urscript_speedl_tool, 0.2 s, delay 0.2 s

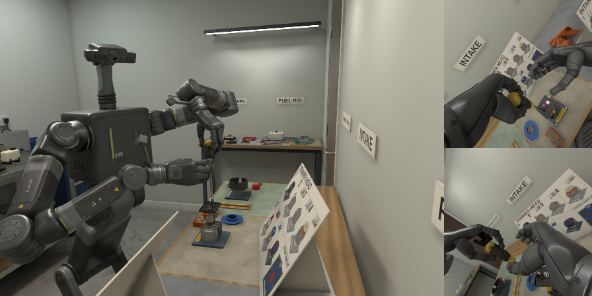R -79 238 949, 42 5 91, 91 0 -42, 61, tips 15 9 125, 21 84 125, 4 85 125, -12 85 121, -27 87 109. L -49 215 1020, 0 100 1, -75 -1 66, 25, tips 16 -27 124, 24 -66 125, 6 -68 125, -10 -40 62, -21 -40 55. Base. Camera 1420, -1 20 98, 100 3 0

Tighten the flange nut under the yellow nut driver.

speedl(in_tool([0.000, 0.000, 0.000, 0.00, 0.00, 0.00]), a=5) # right
rq_move(94) # right
set_thumb([0.000, 0.000, 0.000]) # right
set_index([0.000, 0.000, 0.000]) # right
set_middle([0.000, 0.000, 0.000]) # right
set_ring([0.000, 0.000, 0.000]) # right
set_little([0.000, 0.000, 0.000]) # right
speedl(in_tool([-0.002, -0.007, -0.004, 0.03, -0.03, 1.89]), a=5) # left
rq_move(229) # left
set_thumb([0.000, 0.020, 0.010]) # left
set_index([0.001, -0.009, 0.000]) # left
set_middle([0.001, -0.013, 0.005]) # left
set_ring([0.000, -0.004, -0.007]) # left
set_little([-0.001, -0.004, -0.005]) # left
set_base([0.000, 0.000, 0.00])
